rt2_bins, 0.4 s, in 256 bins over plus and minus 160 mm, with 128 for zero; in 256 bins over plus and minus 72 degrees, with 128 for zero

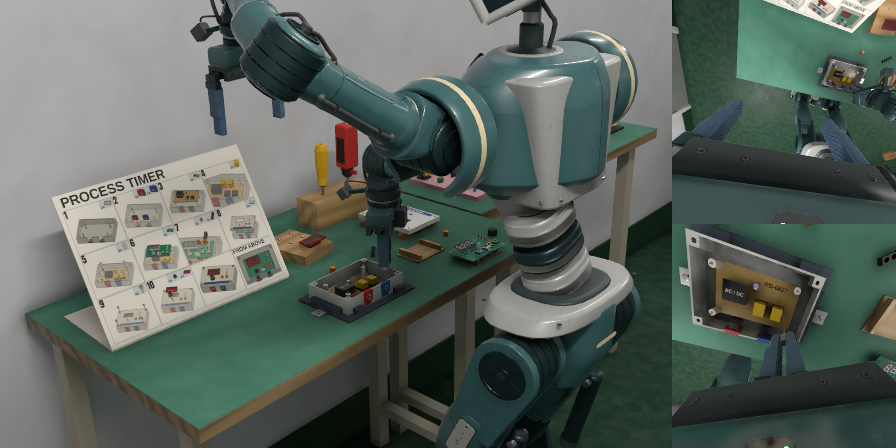R 336 22 70, 0 0 -100, 50 -87 0, 8. L 321 345 438, 0 0 -100, 0 -100 0, 110. Base. Camera -751 1198 818, 67 -64 -38, -71 -71 -4

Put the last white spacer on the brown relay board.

0 128 128 123 128 128 128 254 128 128 128 128 128 128 0 128 128 128
